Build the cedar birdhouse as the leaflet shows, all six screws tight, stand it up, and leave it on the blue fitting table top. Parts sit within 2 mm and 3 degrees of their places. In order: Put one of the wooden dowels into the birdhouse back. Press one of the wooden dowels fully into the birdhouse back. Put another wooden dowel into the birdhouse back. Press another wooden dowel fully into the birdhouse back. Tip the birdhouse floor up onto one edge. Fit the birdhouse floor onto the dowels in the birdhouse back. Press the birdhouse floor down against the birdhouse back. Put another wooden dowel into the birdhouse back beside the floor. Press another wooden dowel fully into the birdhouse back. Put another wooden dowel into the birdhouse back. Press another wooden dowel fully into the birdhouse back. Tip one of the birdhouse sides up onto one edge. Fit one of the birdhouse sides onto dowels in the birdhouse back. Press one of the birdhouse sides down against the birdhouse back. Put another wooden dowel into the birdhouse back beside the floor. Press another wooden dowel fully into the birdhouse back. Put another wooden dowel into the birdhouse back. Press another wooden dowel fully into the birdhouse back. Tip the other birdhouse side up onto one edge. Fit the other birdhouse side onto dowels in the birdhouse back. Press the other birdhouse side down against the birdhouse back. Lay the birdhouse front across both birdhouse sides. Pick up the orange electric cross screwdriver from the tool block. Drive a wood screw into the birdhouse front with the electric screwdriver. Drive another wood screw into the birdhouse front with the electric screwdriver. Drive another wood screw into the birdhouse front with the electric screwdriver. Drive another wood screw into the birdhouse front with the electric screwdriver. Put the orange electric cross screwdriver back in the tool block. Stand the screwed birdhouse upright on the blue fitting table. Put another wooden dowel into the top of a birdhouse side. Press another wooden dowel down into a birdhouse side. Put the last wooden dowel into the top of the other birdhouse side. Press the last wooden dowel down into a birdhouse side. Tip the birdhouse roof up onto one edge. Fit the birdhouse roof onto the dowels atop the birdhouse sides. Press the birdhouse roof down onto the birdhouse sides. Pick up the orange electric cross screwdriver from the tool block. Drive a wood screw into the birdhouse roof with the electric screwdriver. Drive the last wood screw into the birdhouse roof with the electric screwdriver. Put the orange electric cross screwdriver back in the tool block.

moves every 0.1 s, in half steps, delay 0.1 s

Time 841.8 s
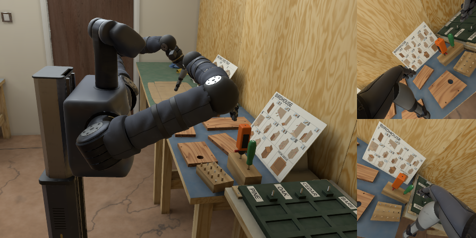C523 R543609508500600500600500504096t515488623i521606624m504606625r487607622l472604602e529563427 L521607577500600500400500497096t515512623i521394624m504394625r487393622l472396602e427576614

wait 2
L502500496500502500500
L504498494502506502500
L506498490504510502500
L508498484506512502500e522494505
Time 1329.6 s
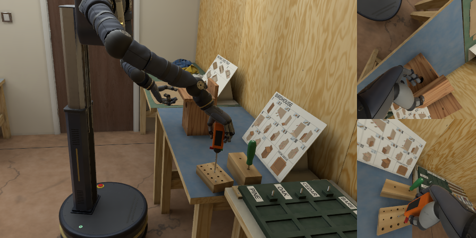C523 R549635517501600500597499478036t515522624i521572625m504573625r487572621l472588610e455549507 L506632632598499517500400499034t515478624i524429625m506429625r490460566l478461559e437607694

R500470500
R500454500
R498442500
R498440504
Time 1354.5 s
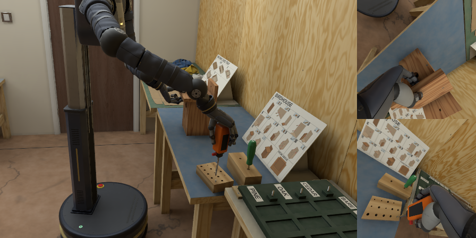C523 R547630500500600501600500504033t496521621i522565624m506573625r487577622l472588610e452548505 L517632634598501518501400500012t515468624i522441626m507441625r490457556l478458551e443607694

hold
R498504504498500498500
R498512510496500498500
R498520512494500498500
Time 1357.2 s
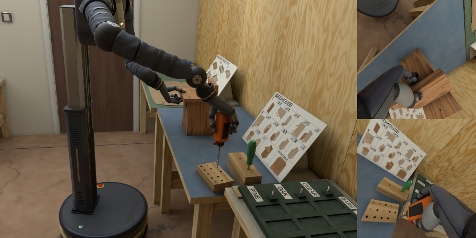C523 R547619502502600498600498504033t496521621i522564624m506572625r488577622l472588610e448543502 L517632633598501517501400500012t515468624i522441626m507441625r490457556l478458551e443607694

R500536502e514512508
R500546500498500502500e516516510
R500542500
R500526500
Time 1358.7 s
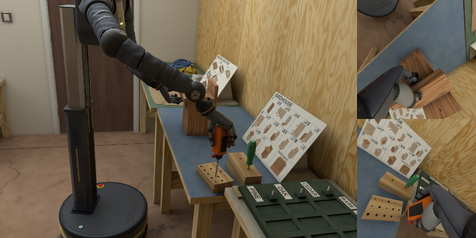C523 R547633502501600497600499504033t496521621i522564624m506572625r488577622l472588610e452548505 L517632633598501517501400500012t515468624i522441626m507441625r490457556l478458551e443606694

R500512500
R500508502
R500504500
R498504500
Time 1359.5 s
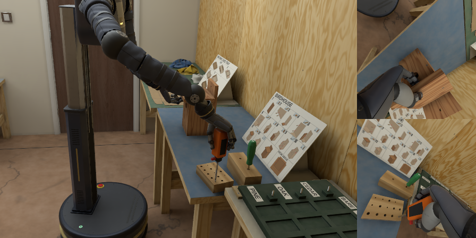C523 R547636502501600497600499504033t496521621i523565624m506573625r487577622l472588610e453550506 L517632633598501518501400500012t515468624i522441626m507441625r490457556l478458551e443606694

R500454502
R500444500
R500440502 Lt502468485i497522490m498513494
R500448500
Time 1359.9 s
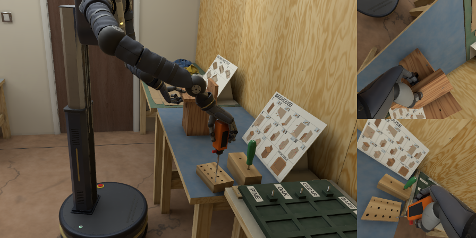C523 R547626502502600497600498504033t496521621i523565624m506572625r487577622l472588610e450546504 L517632633598501517501400500012t515468624i523441626m507441625r490457556l478458551e443606694

R500460502 Li496520490
R500476500 Lt501466484i492516493m500511495
Li491515494m501510496
Lt501466485i492517493
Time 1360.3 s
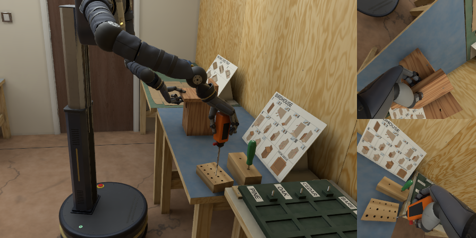C523 R547620502501600497600499504033t496521621i523565624m506572625r487577622l472588610e448543502 L517632633598501517501400501012t515468624i527442625m504441625r490457556l478458551e443606694

R500498502 Lt502467485i494520491
Li495521490m500513494
hold
Li492519492
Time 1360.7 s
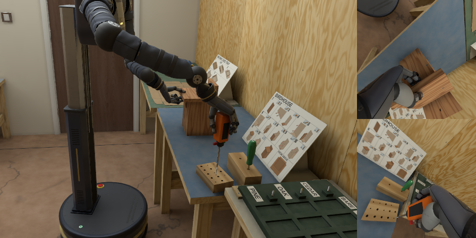C523 R547620502501600497600499504033t496521621i523565624m506572625r487577622l472588610e448543502 L517632633598501517501400501011t516468624i530442625m506441626r490457556l478458551e443606694

Lt501466485i490517493
hold
Lt503467485i493521490
R500496504
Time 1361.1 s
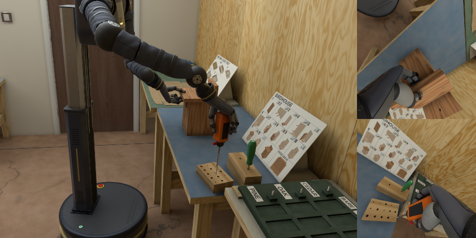C523 R547620502502600497600499504033t496521621i523565624m506572625r487577622l472588610e448543502 L517632634598501517501400501012t515468624i526441626m506441626r490457556l478458551e443606694

R497490522500492498500 Li495523489
R495480546500484498500 Li500525488
R492470574500474500500e492482494 Lt503468486i499524489
R490462592500466500500 Lt502467485i495521491
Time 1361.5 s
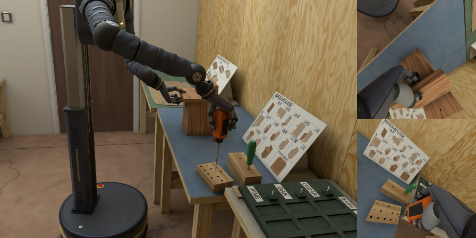C523 R546617508503600498599498512033t496521621i523565624m506572625r487577622l472588610e447542501 L517632633598501517501400500012t516468624i525442625m506441626r490457556l478458551e443606694

R488460604500462500500
R488462604500462500500
R488462604500460500500 Li489517492
R488462602500460500500
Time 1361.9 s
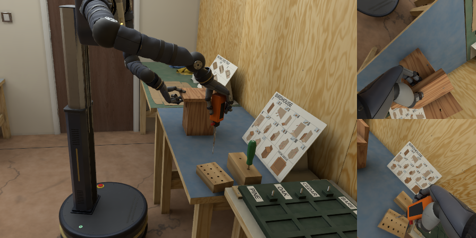C523 R544610530503600498592498539033t496521621i523565624m506572625r487577622l472588610e447539501 L517633633598501517501400501012t517468624i531442625m506441625r490457556l478458551e443607694

R488460604500462500500 Li491520491
R490462604500462500500e530494511 Li494523489
R490462602500460500500
R488462602500460502500
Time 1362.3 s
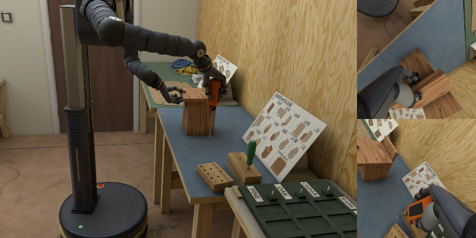C523 R542602551504600498577498563033t496521621i523565624m506572625r487577622l472588610e451539502 L517632633598501517501400500012t515468624i527442625m506441626r490457556l478458551e443607694

R488462602500462502500 Li493521490
R488462604502462500500
R488462602502462500500
R488462602500462500500e553496531 Li497524489
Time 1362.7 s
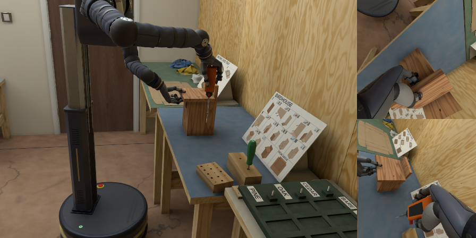C523 R539595573504600500556498583033t496521621i523565624m506572625r487577622l472588610e459539506 L517632634598501518501400500012t514468624i521441625m506441626r490457556l478458551e443606694

R490462600500462500500e559492537
R490462600500460500500e561494543
R488460600500460500500e561494547 Li495522489
R488458600500462500500
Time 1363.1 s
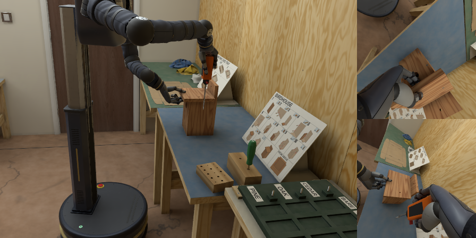C523 R536587594503600501530498595033t496521621i523565624m506572625r487577622l472588610e472539514 L517632633598501517501400500012t515468624i525442625m506441626r490457556l478458551e443606694

R488462598500464500500
R490466596500466498500 Li491520491
R490474582500470498500
R493480562500478498500 Li494522489
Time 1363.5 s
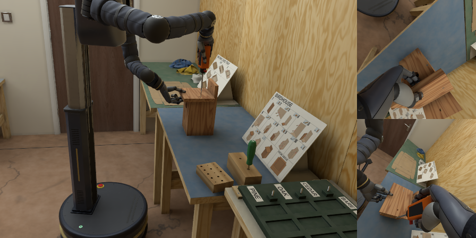C523 R534580615504600501504499600033t496521621i523565624m506572625r487577622l472588610e484538527 L517632634598501517500400501012t515468624i520441625m506441626r490457556l478458551e443607694

R495488534500488500500 Li502525488
hold
Li497523489
hold
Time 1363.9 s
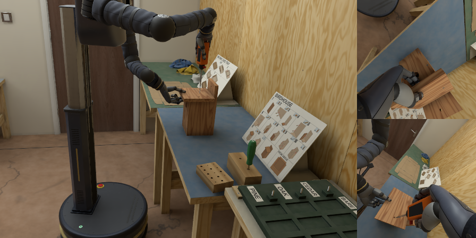C523 R533578621503600501496499600033t496521621i523565624m506572625r487577622l472588610e489538533 L517633633598501517501400500012t516468624i524442625m506441626r490457556l478458551e443607694

Lt501467485i495522490
hold
hold
hold
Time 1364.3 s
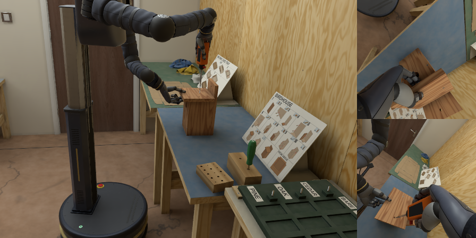C523 R533578621503600501496499600033t496521621i523565624m506572625r487577622l472588610e489538533 L517632633598501517501400501012t516468624i526442625m506441626r490457556l478458551e443607694

hold
hold
R498498500
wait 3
R498504502
R496510504
R496516504t510535491i498487496m500488496
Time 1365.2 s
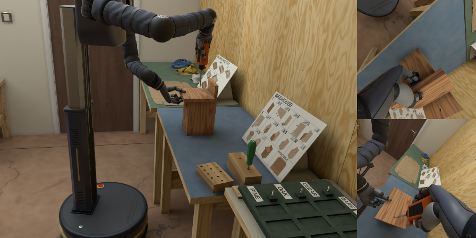C523 R533579621503600501497499600033t496521621i523565624m506572625r487577622l472588610e489538533 L517632633598501517501400501012t516468624i526442625m506441626r490457556l478458551e443607694

R498516504e500500500
R498514502
R498512500
R498508500
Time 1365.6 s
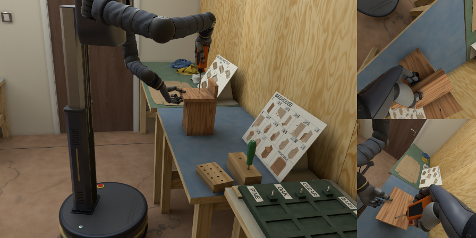C523 R533583622503600501496499600033t497521622i522565624m507572625r487577622l472588610e489539533 L517632633598501517501400501012t516468624i526442625m506441626r490457556l478458551e443607694

hold
R500498500
hold
hold
R498500502
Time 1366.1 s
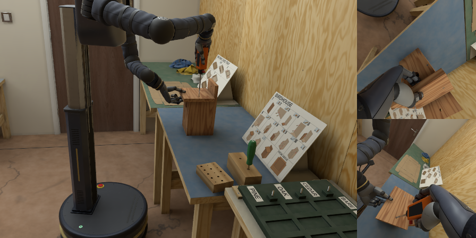C523 R533584621503600501496499600033t497521622i522565624m507572625r487577622l472588610e489540533 L517632633598501517501400501012t516468624i526442625m506441626r490457556l478458551e443607694

R498506502
R498514500
R500518500
R500520500
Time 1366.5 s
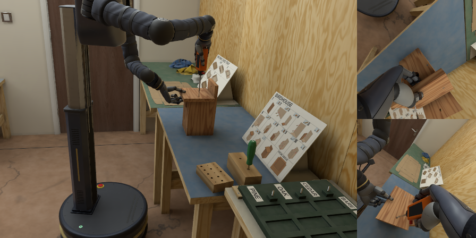C523 R533586621503600501496499600033t497521622i522565624m507572625r487577622l472588610e489540533 L517632633598501517501400501012t516468624i526442625m506441626r490457556l478458551e443607694

R500518500
R498522500
R498526498
R498528498 Li493523489
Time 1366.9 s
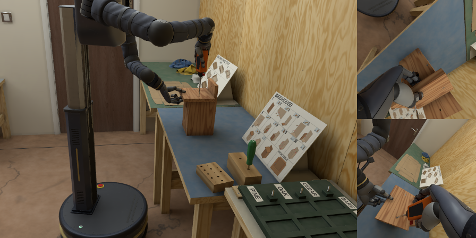C523 R533588622505600502496498600032t494520621i522563624m507572624r487577622l472588610e488542533 L517632633598501517500400501012t516468624i526442625m506441626r490457556l478458551e443606694

R500530498t523538489m497491498
R500532498
R500532496
R500534496
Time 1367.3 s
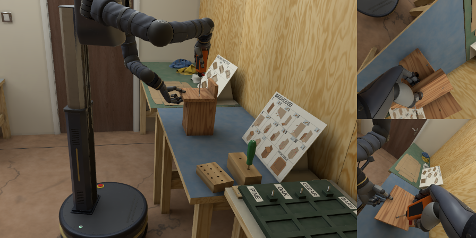C523 R533588622505600502496498600034t499520622i522565624m506572624r487576622l472588610e488542534 L517632634598500517500400500012t515468624i524441626m506441626r490457556l478458551e443606694

R500534496
R500534496
R500534496
R500536496
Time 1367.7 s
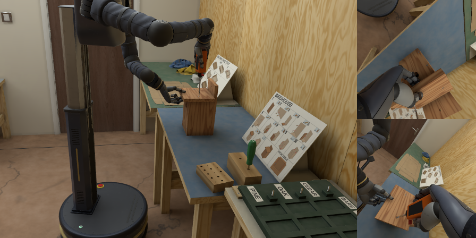C523 R533589622505600502496499600034t501520622i522566624m505573624r487576622l472588610e488542534 L517632634598500518500400500012t515468624i524441626m506441626r490457556l478458551e443607694

hold
hold
Lt501468486i495524488
R500534496
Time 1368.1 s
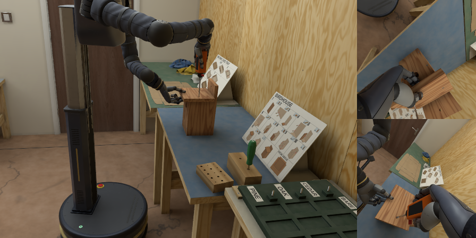C523 R533589622505600502496499600034t501520622i522566624m505573624r487576622l472588610e488543534 L517632634598501518500400500012t515468624i524441626m506441626r490457556l478458551e443607694

R500534496
R500534496
R500534496
R500534496
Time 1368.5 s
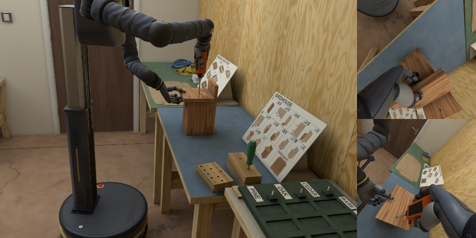C523 R533589622505600502496499600034t501520622i522566624m505573624r487576622l472588610e488543534 L517632634598501517500400501012t516468624i526442625m506441626r490457556l478458551e443607694

hold
hold
hold
R500532496
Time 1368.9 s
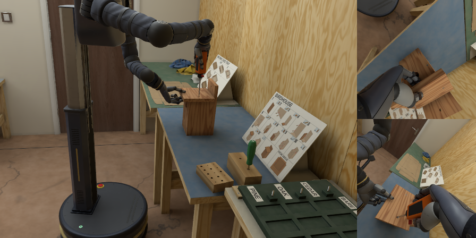C523 R533590622505600502496499600034t501520622i522566624m505573624r487576622l472588610e488543534 L517632634598501517500400501012t516468624i526442625m506441626r490457556l478458551e443607694

hold
hold
hold
R500530496
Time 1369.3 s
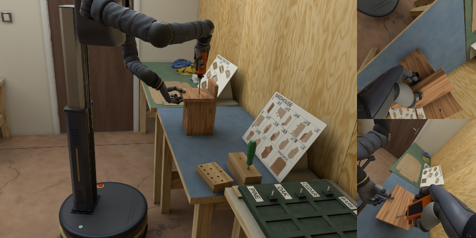C523 R533590622505600502496499600034t501520622i522566624m505573624r487576622l472588610e488543534 L517632634598501517500400501012t516468624i526442625m506441626r490457556l478458551e443607694

R500532496
R500532494
R500534494
R500534494
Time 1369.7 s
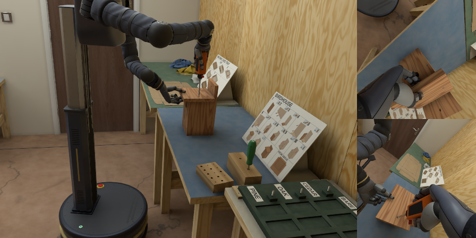C523 R533591622505600502495498600034t500520622i522566624m505573624r487576622l472588610e488543534 L517632634598501517500400501012t516468624i526442625m506441626r490457556l478458551e443607694

R500534494
R500534492
hold
R502534494
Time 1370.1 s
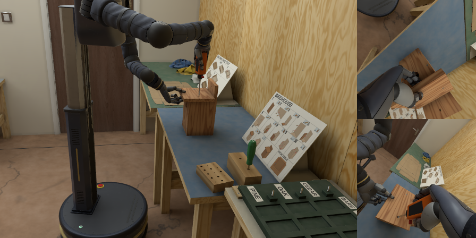C523 R533591621505600502495498600034t500520622i522566624m506573624r487576622l472588610e488544533 L517632634598501517500400501012t516468624i526442625m506441626r490457556l478458551e443607694

R502534496
R500534496
R500536496 Lt502468486i493525488
hold
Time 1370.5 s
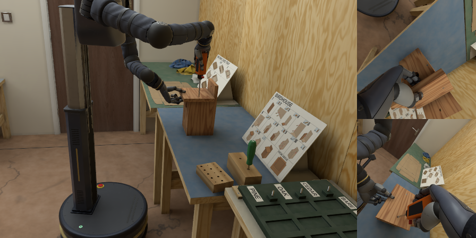C523 R533591622505600502495498600034t500520622i522566624m506573624r487576622l472588610e488544534 L517632634598501517500400501012t516468624i526442625m506441626r490457556l478458551e443607694

hold
R500536494
hold
hold
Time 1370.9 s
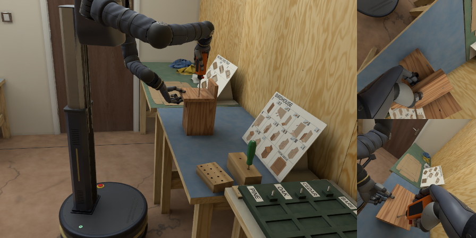C523 R533592622505600502495498600034t500520622i522566624m506573624r487576622l472588610e488544534 L517632634598501518501400500012t515468624i523441626m506441626r490457556l478458551e443607694

hold
R500536494
hold
hold
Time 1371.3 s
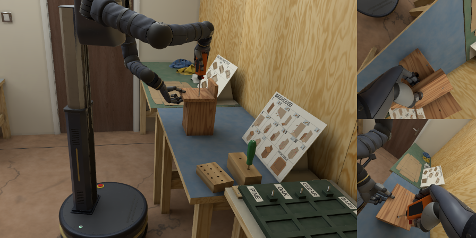C523 R533592622505600502495498600034t499520622i522566624m506573624r487576622l472588610e488544534 L517632634598501518501400500012t515468624i523441626m506441626r490457556l478458551e443607694

hold
R502536496
hold
hold
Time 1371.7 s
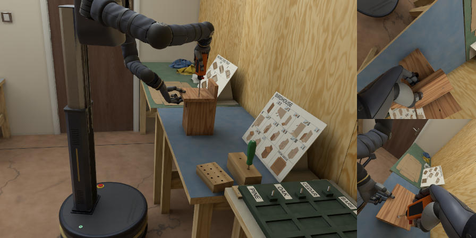C523 R533592622505600502495498600034t499520622i522565624m506573624r487576622l472588610e488544534 L517632634598501518501400500012t515468624i523441626m506441626r490457556l478458551e443607694

R500534494
R500534494
R500534494
R500536494
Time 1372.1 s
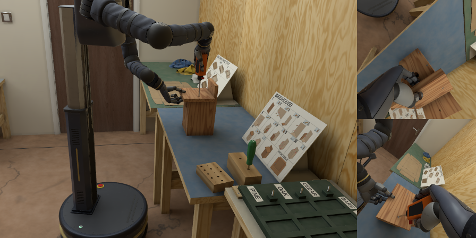C523 R533593622505600502495498600034t499520622i522565624m506573624r487576622l472588610e488545534 L517632634598501518501400500012t515468624i523441626m506441626r490457556l478458551e443607694

hold
hold
Lt501468486m499513493
hold
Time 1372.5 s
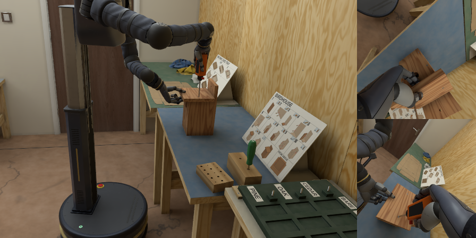C523 R533593622505600502495498600034t498520622i522565624m506573624r487576622l472588610e488545534 L517632634598501518501400500012t515468624i523441626m506441626r490457556l478458551e443607694

hold
R500534494
hold
R500534494
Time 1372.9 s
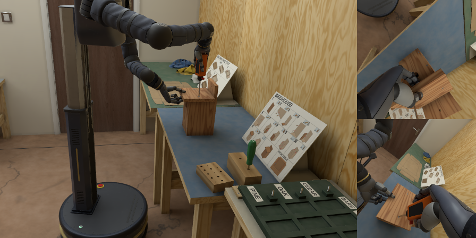C523 R533593622505600502495498600033t498520622i522565624m506573624r487576622l472588610e488545534 L517632634598501518501400500012t515468624i523441626m505441625r490457556l478458551e443607694

hold
R502536496
hold
R500534494
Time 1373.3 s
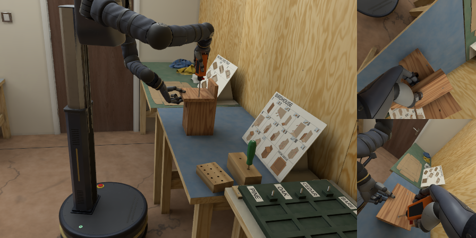C523 R533593622505600502495498600033t497520622i522564624m506573624r487576622l472588610e488545534 L517632634598501518501400500012t515468624i523441626m505441625r490457556l478458551e443607694

hold
R500534494
R500536494
hold
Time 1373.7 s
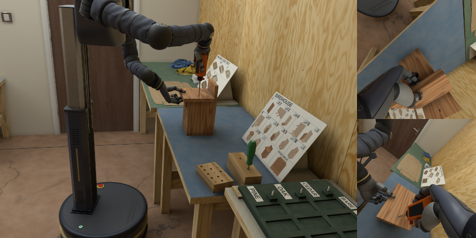C523 R533594622505600502495498600033t497520622i522564624m506573624r487576622l472588610e488545534 L517632634598501518501400500012t515468624i523441626m505441625r490457556l478458551e443607694

hold
hold
hold
R502536494
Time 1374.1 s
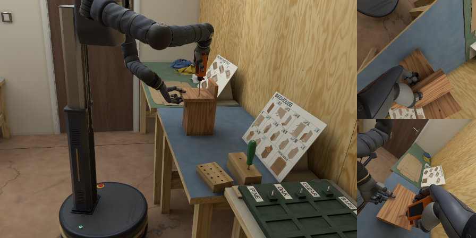C523 R533594622505600502495498600033t496520621i522564624m506573624r487576622l472588610e488545534 L517632634598501518501400500012t515468624i523441626m505441625r490457556l478458551e443607694

hold
hold
hold
Lt501469486i496525487
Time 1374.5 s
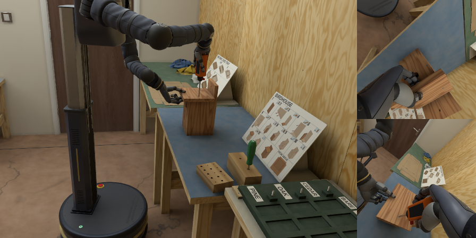C523 R533594622505600502494498600032t495520621i522563623m506572624r487576621l472588610e488545534 L517632634598501518501400500012t515468624i523441626m505441625r490457556l478458551e443607694

hold
hold
L504502498
hold
hold
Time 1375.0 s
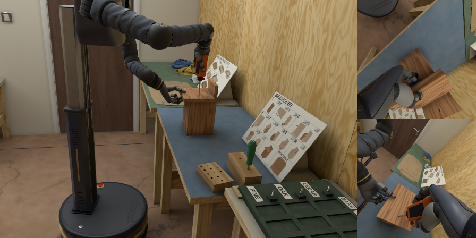C523 R533594622505600502494498600032t494520621i522562623m506572624r487576621l472588610e488545534 L517633634598500518500400500012t514468624i522442625m505441625r490457556l478458551e443607695

hold
L506502500
hold
hold
hold
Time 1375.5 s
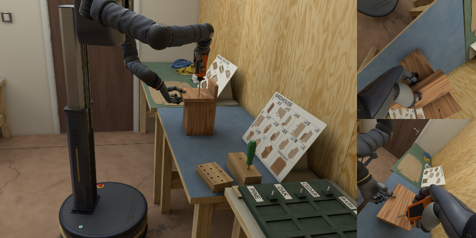C523 R533594622506600502494498600032t494520621i522563623m506572624r487576621l472588610e488545534 L517633634598500517500400500012t514468624i522442625m505441625r490457556l478458551e443606695

R502520494 L504502498t501472489i498521490m501511495
R502502494 Lt500488497i499509497m500505498
R504480494 Lt500501500i501499500m500499500
R504460496t518537489 Lt501501500i504498500m499498500
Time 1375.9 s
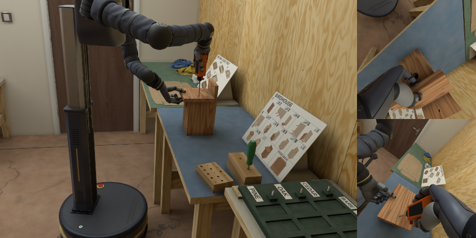C523 R533593621504600501495499600034t500520622i522566625m506573625r486575622l472588610e488545534 L517633634598500518500400500013t514470624i519442625m505441625r490457556l478458551e443607695

R502450498t512536489i498482494m499488497 Lt500502499i501497500m499496500
R500454500t506536488i498480493r501495499 Lt500503499i501496500m499496500
R498474502 L490498498t500509500i501489500m500490500r500502504l500501503
Rt504535488r502495499 L478498495t501507500m501491500
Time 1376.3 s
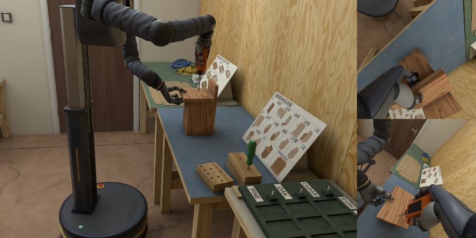C523 R533584621504600502496499600035t505521623i522569625m505574625r486575622l472588610e488541533 L518633634598500517500400500021t514473624i522438625m504437625r490457556l478458551e443607695

L464498491t501504501i501493500r500502507l501502506
Rt504535488 L454500491m501498500r500500504l501501503
L454500491t500499500r500500504l500500502
Rt503535488 L462500495t500499500i501500500m501500500l500500502
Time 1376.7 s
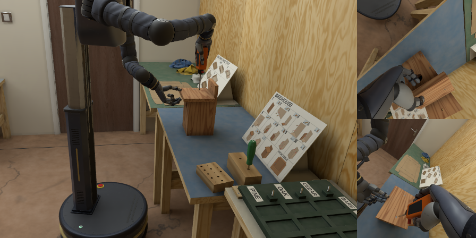C523 R533584621503600501496499600035t502521623i522568625m505574625r487576622l472588610e488541533 L510632632598501517501400500035t515479624i523429625m506429625r490459562l479460556e440607694

L476500497r499500502
Lr500500502
Rt505535489i499484495r502494499 Ll500500502
Lr500501501
